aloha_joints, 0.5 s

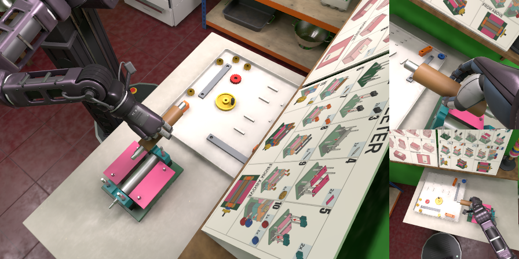R joints 107 118 -107 126 66 -56 50, 334 -441 200, 14 22 -97, 85 -52 1, 30, tips 13 17 104, 20 60 106, 5 60 105, -9 35 47, -18 35 43. Torso joints 670. Base. Camera 489 -757 802, -10 47 -88, 99 13 -4
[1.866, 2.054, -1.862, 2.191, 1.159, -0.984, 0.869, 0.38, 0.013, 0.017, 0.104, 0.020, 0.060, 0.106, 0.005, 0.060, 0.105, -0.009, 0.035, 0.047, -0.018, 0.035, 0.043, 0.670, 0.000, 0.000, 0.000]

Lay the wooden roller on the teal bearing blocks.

[1.860, 2.246, -1.927, 1.946, 1.392, -0.826, 0.358, 0.19, 0.015, 0.034, 0.100, 0.019, 0.052, 0.104, 0.005, 0.052, 0.103, -0.009, 0.035, 0.047, -0.018, 0.034, 0.044, 0.669, 0.000, 0.000, 0.000]
